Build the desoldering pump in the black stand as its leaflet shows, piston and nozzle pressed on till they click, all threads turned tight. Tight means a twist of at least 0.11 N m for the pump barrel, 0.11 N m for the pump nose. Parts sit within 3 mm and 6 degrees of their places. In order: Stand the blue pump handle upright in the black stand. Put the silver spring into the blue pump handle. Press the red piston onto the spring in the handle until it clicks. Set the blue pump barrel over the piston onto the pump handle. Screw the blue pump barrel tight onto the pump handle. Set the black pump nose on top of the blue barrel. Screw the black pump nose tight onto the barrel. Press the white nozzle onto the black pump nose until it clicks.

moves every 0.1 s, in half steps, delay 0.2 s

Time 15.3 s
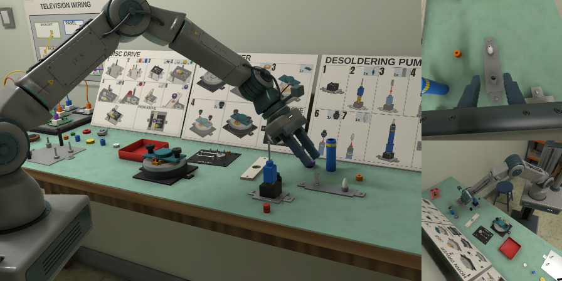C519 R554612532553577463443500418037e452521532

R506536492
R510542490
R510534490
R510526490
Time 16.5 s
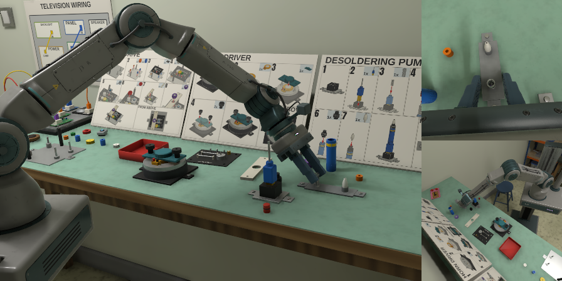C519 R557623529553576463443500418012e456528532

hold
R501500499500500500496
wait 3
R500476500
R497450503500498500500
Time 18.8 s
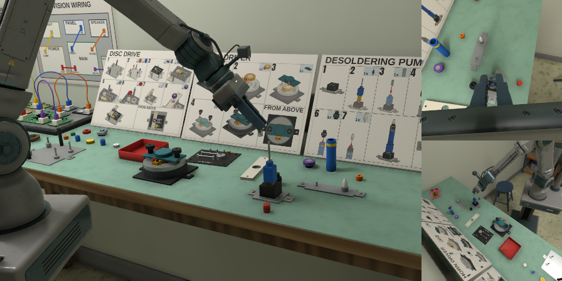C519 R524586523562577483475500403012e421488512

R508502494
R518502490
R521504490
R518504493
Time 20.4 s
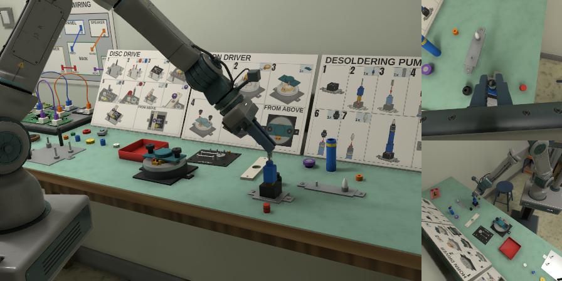C519 R529600521562576484474500403012e429495522

R500502500
hold
hold
hold
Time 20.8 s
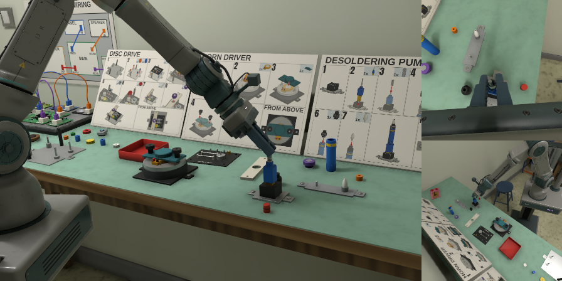C519 R529601521562576484474500403012e429496523

R500500500500500500520
hold
hold
hold
R496488501
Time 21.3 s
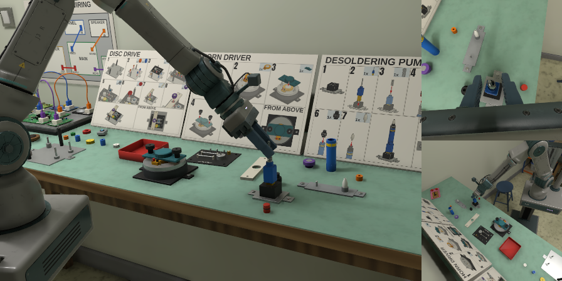C519 R529601521562576484474500403032e429496523

R489468503
R482450504
R479438507500500500503
R479448487499496501505
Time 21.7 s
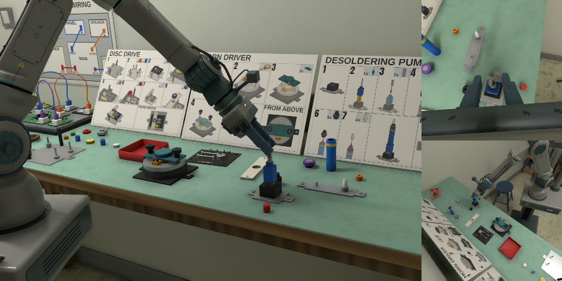C519 R527595521562576484474500403032e426492518

R479472451500490503500
R481502425501486504500
R484528422501484504500
R487556439500480506500
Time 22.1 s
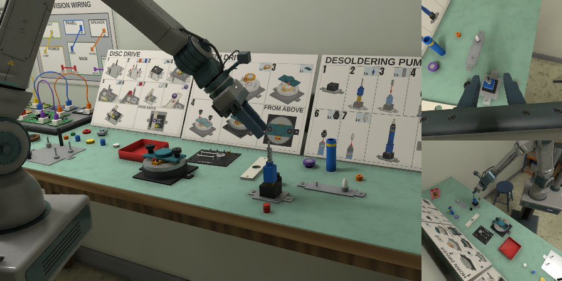C519 R523588515562577486479500402037e421486507

R490580462500476506500
R493590479503476506503e551540556
R496584493501480504500e552548561
R497568494500486503500
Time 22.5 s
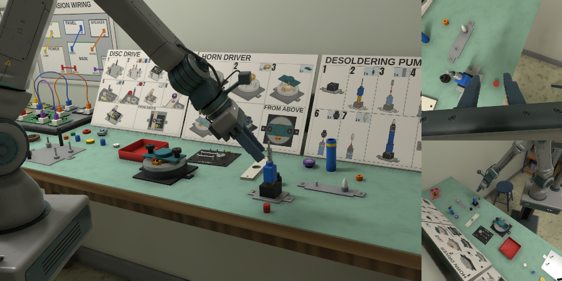C519 R521602503560580496495499400037e428491512

R499552499500490500500
R500532500500494500500
hold
R500502500
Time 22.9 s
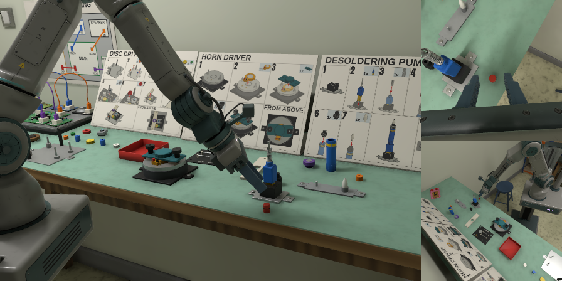C519 R520616503559581503505500400040e436499521

hold
hold
R504520499
R510538499
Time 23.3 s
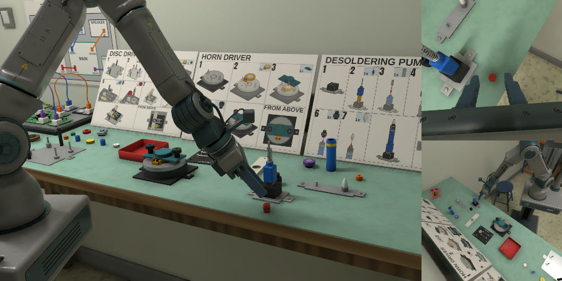C519 R520616503559581503505500400040e436500521

R514544500
R514536500
R510530499
R511524500
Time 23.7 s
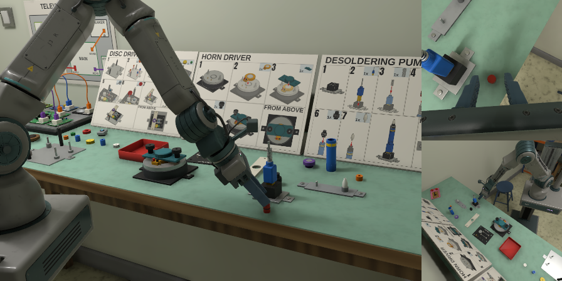C519 R523624503559581503505500400040e442507527

hold
hold
hold
R500500500
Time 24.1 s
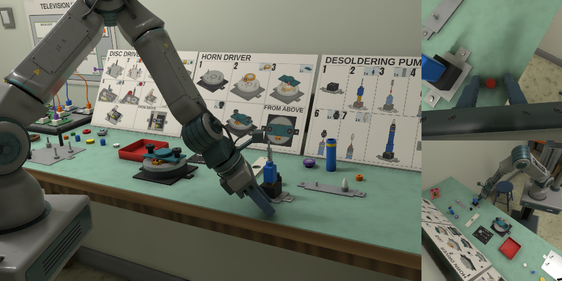C519 R525628503559581503505500400040e444510528

hold
R499502501
R499502501500500500460
hold
R501500501
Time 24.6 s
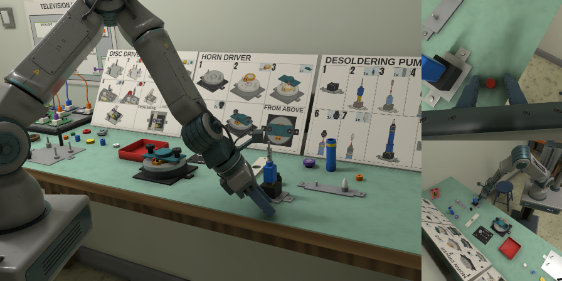C519 R524628503559581503505500400038e444511528

hold
R499496501
R500476500
R500454500
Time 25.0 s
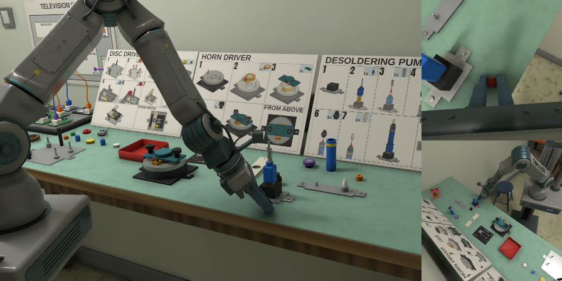C519 R525628503559581503505500400015e444510528

R501436504501502501500
R503430508501504501500
R504436510500506500500
R503448508
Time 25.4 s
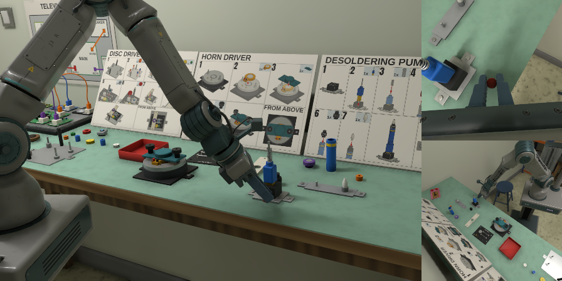C519 R525617504559581503504500400015e438500519

R504456510499504501500
R504456510501504501500
R507446510501506499500
R509436514501506499500e481474411
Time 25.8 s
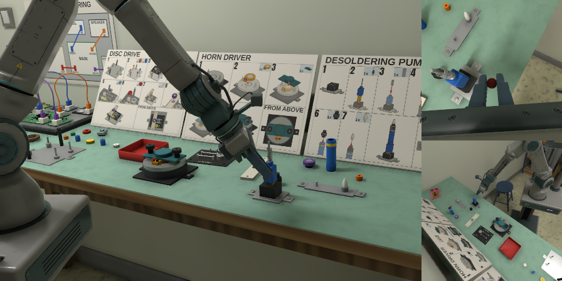C519 R526606506559581500500500400015e433492505

R510432521500506500500
R516446538500506500500
R526466559500506500500
R528484562500506500500
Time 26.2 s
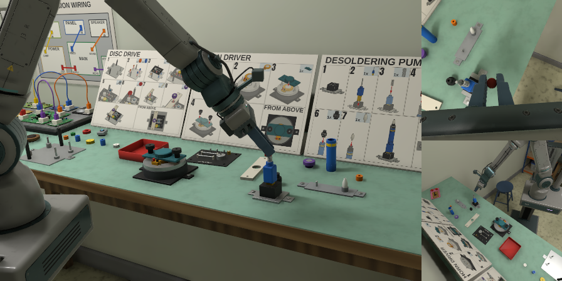C519 R527592509559581497495500400015e429487491

R524494549500506500500
R511500528
R503500511
hold
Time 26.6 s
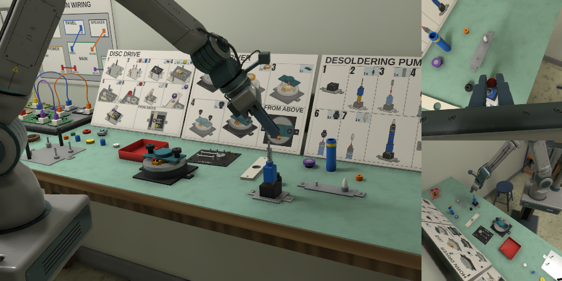C519 R532589520559581495491500400015e433490495

hold
hold
R497500500499500501500
R492502500500500503500
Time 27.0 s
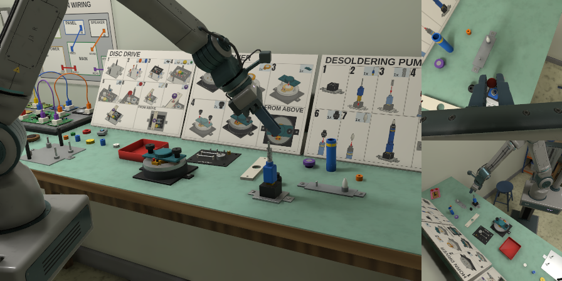C519 R532589521559581495491500400015e433490496

R489502500500500503500
R489504500499500504500
R489504500
R492506500500500503500
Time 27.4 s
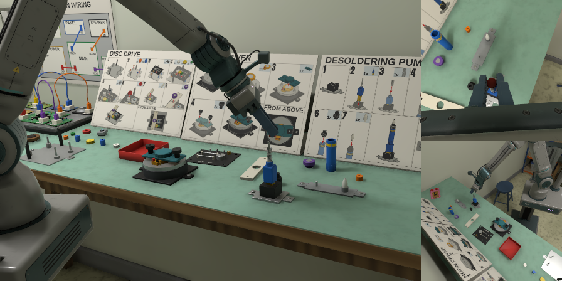C519 R530590521556582494491499400015e433489495

R493508501
R497510500
R499510501
R500510500
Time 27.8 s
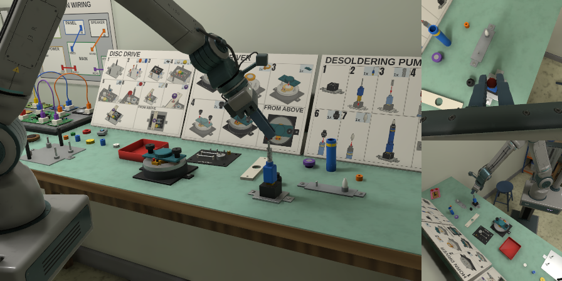C519 R529591521556583494491499400015e433489495

R500510500
R500510500
R499510501
R500512500
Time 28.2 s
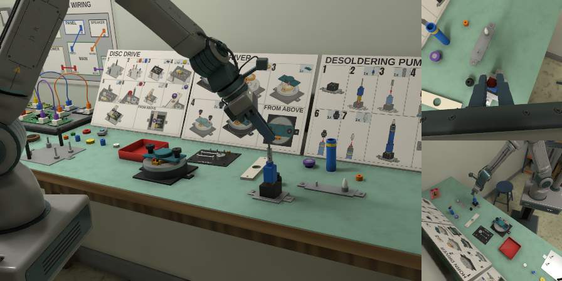C519 R529594521556583494491499400015e434490496

R499512499
R499512499
R500510500
R500512500
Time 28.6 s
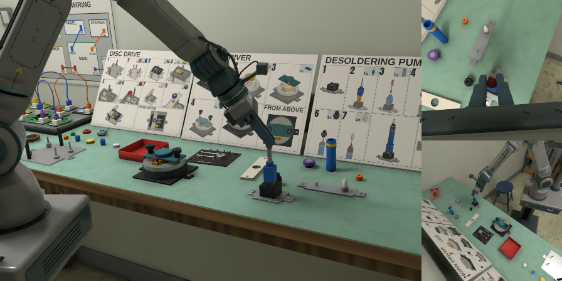C519 R529596521556583494491499400015e434491497

R500516500
R497516500
hold
hold
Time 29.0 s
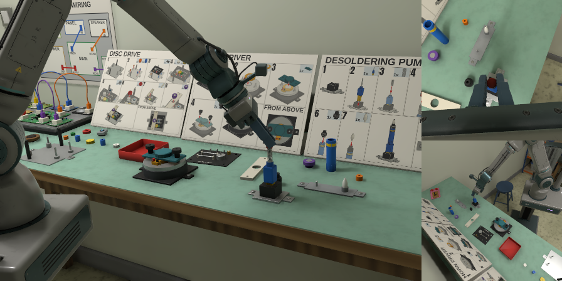C519 R529596521557582494491500400015e434491498

R499510499499500504500
R500504500499500504519
hold
R500500500
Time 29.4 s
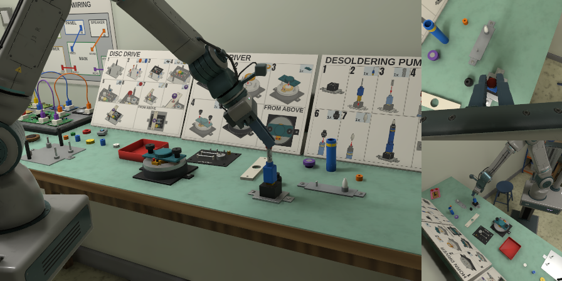C519 R529597521556583494491499400034e435491498

R499498499
R499494499500500500504
R490476501
R486458506500500500503
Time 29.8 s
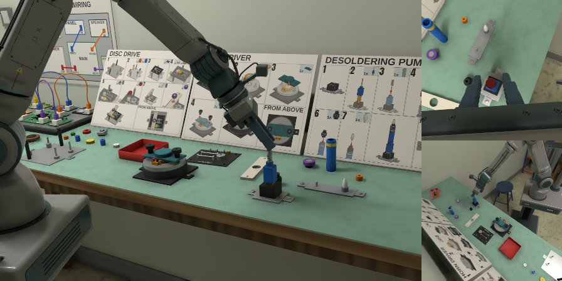C519 R529596521556583494491499400038e435491498

R504460521500498497500
R534478540501496496500
R562502556500494494500
R576518559500494494503
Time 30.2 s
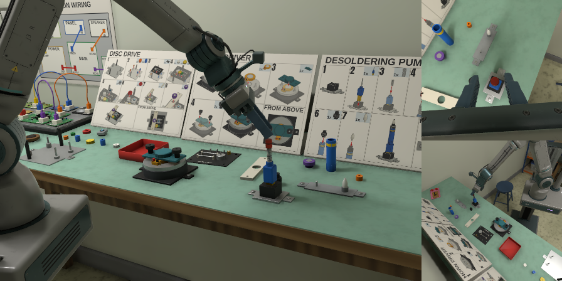C519 R532589527558582496493500400041e433490497

R582526562500494492500
R584528563501494490500
R584530563501494490500
R582530562500494492505
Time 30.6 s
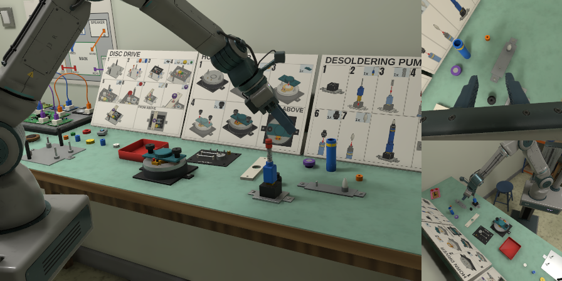C519 R547594539561579498497500400044e446500504

R578530561500494492500
R569528555500494492500
R554522542501496493500
R537516528500496494500
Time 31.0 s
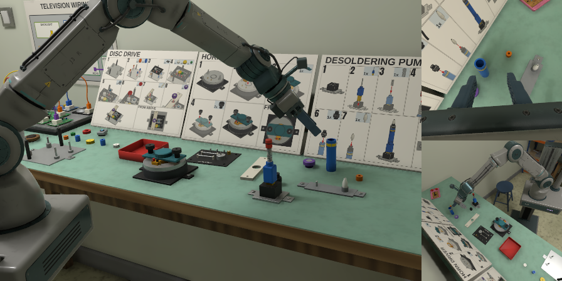C519 R564601553566575501501500400049e458515512

R520508514
hold
hold
hold
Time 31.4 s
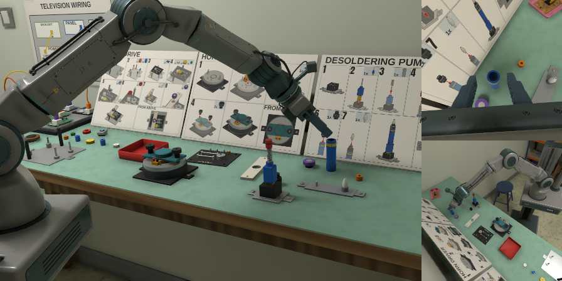C519 R568602556567574501502500400049e461520514

R506518497
R510536496
R513540496
R514532497
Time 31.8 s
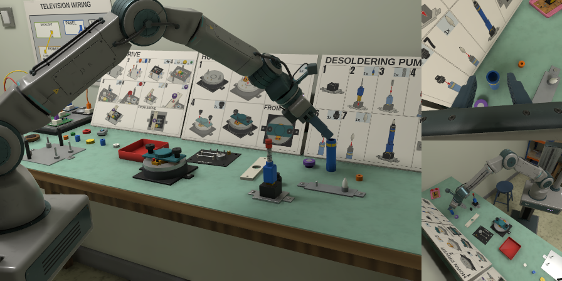C519 R569606555567574501502500400049e462523515

R514524497
R514520497
R508512500
R501504499
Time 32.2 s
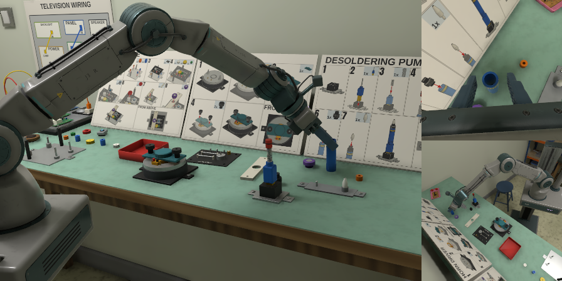C519 R573612555567574501502500400049e465528515

hold
hold
R500500500500500500460
R500500500500500500460
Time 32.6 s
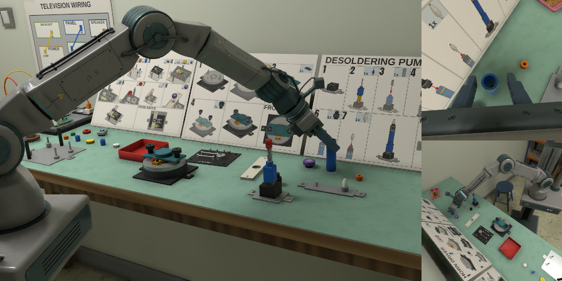C519 R573612555567574501502500400049e465528515

R500500500500500500462
hold
R500496500
R499476499
R494452494500502500500
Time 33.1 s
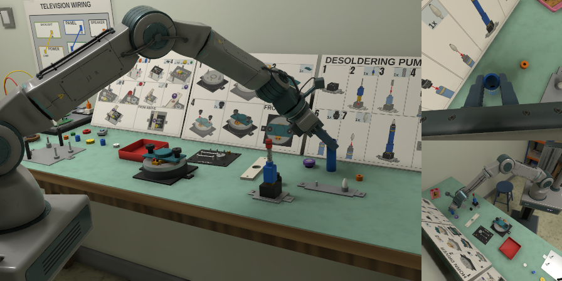C519 R573612555567574501502500400024e465528515

R477436480500506500500
R459434468500510500500
R443432455501512501500
R436432445500514503500e442420470
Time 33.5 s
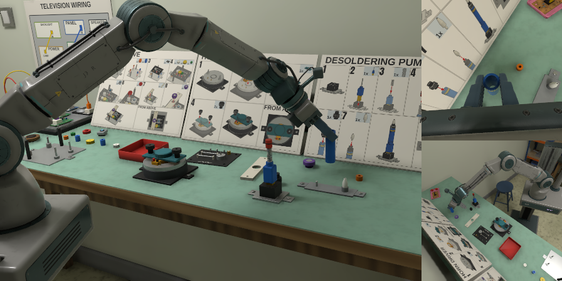C519 R568600551567574499498500400024e460518513

R432434438499514501500e436422468
R426438438499514501500
R424444435500516500500
R424448435500518500500
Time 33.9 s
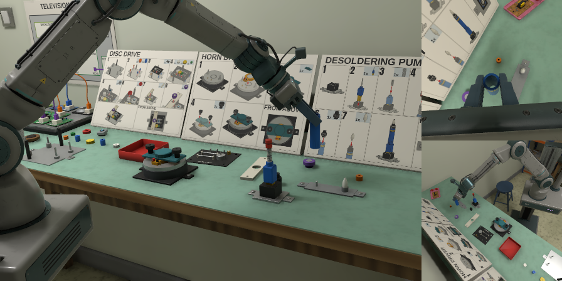C519 R556588540567574493490500401024e446501506

R425454436499516501500
R432460441499514501500
R446472452499512501500
R462482468500508500500
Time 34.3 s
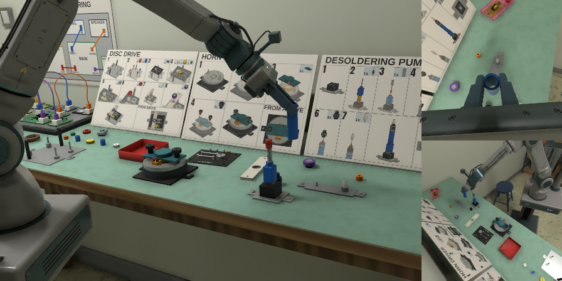C519 R540577526566574486479500402024e431489501

R480492483500504500500
hold
hold
hold
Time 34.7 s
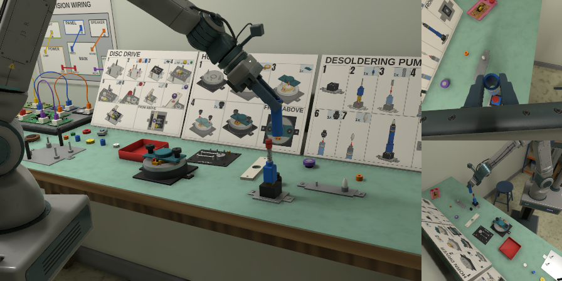C519 R533574520565574483474500403024e425486499

R490500501
R483500503
R482500504
R483502503
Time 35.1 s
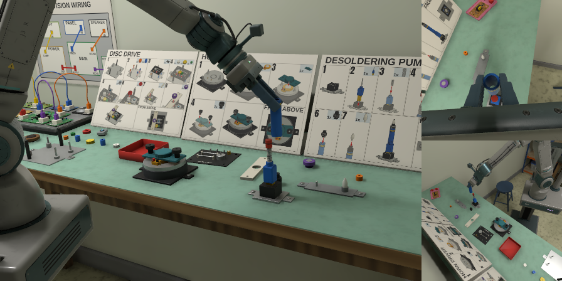C519 R531574520565574483474500403024e424486499

R489506503
R493508501
R496510501
R499510501
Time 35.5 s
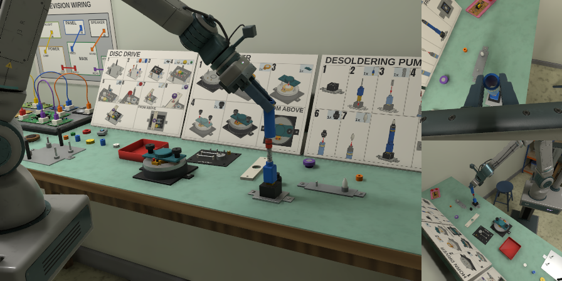C519 R529575520565574483474500403024e423485499

R500510500
R501512499
R500516500
R500522500
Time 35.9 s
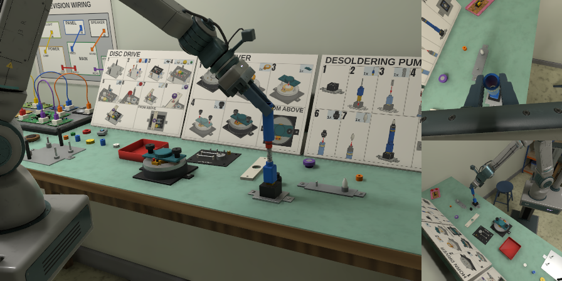C519 R529577521565574483474500403024e424486500

R500530500
R497536500
R497538500
R499536499
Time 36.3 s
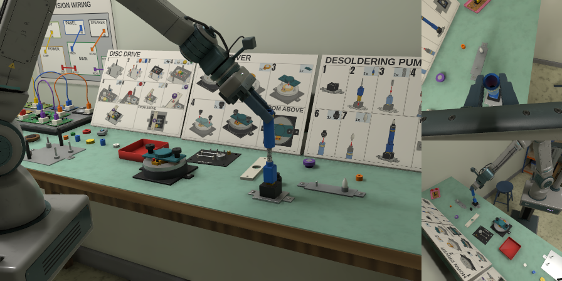C519 R529582521565574483474500403024e426487502

R500528500501500501500
R500522500
R500514500
R499510501
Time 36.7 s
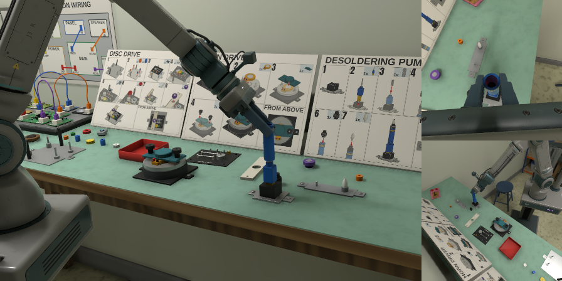C519 R529590520565574483474501403024e429489505

R499506501
hold
hold
R500500500500500500500
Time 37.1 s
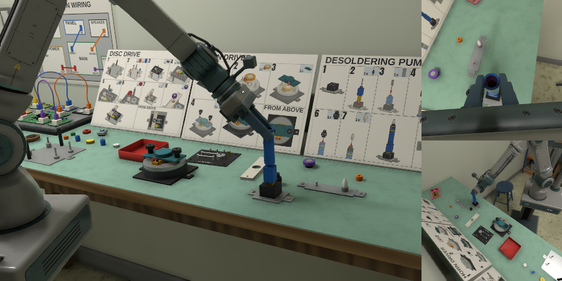C519 R529591521565574483474501403024e430490505

hold
hold
hold
R500500500500500500514
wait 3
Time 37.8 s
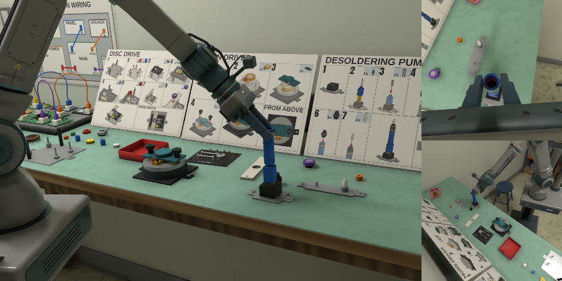C519 R529591521566574483474501403038e429490505

hold
R501502499497496511500
R501504499496488524500
R501504499494482534500
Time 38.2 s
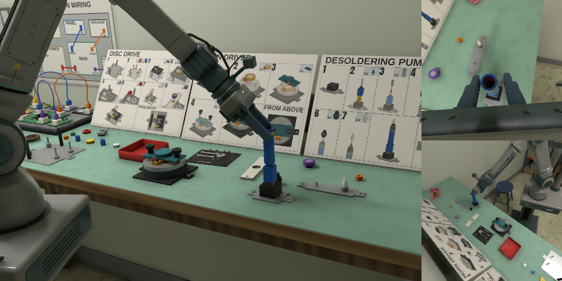C519 R529591521561577483476498403038e430490504

R500504500496476541500
R500502503497468548500
R497502503500462554500
R497500503503460554500
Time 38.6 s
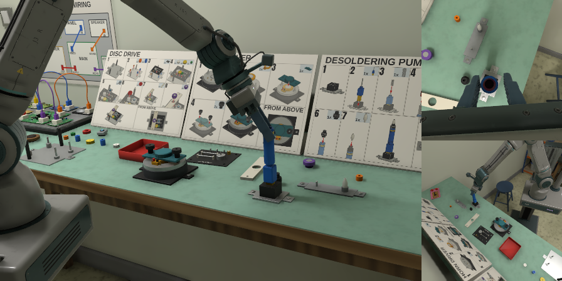C519 R528592521540591488494490401038e438493493

R497498503507464549500
R497498503509470540500
R496500501506478528500
R496500501504486516500
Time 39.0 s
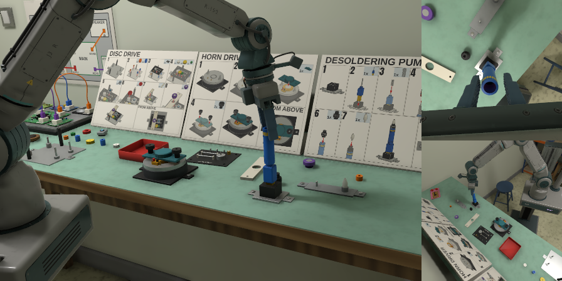C519 R528592521505600499525498403038e451501484

R500500500501494507500
hold
R500500500500500500500
hold
